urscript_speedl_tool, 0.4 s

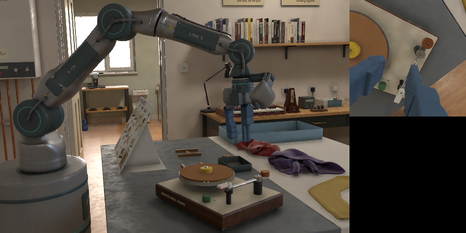R 201 242 1047, 4 100 -5, 70 -6 -71, 34. Base. Camera 460, 0 16 99, 100 3 0

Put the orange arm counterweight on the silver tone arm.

halt
